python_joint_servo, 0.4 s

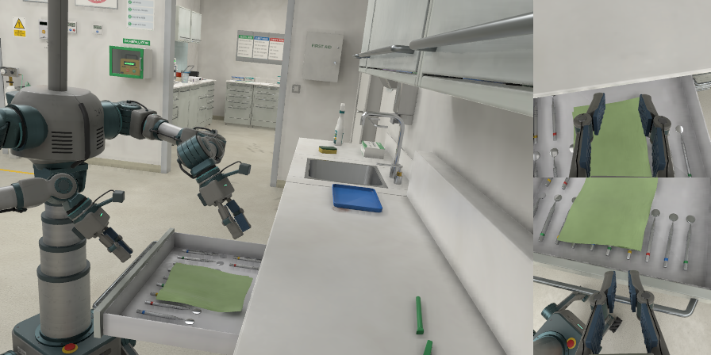R joints 64 59 -75 136 -135 59 42, 444 -122 110, 51 43 -74, 64 -77 -1, 15. L joints 86 11 -75 76 -139 90 74, 681 31 200, 61 14 -78, 24 -97 1, 43. Torso joints 310. Base. Camera 1228 -785 609, -49 83 -27, 84 53 9
right.servo_j([1.119, 1.026, -1.311, 2.371, -2.359, 1.036, 0.731])
right.gripper.move(0.015)
left.servo_j([1.497, 0.188, -1.310, 1.325, -2.421, 1.568, 1.290])
left.gripper.move(0.043)
torso.move(0.310)
base.move(0.000, 0.000, 0.000)

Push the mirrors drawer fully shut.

right.servo_j([1.025, 1.199, -1.355, 2.459, -2.367, 0.780, 0.532])
right.gripper.move(0.008)
left.servo_j([1.460, 0.526, -1.271, 1.764, -2.384, 1.547, 1.218])
left.gripper.move(0.049)
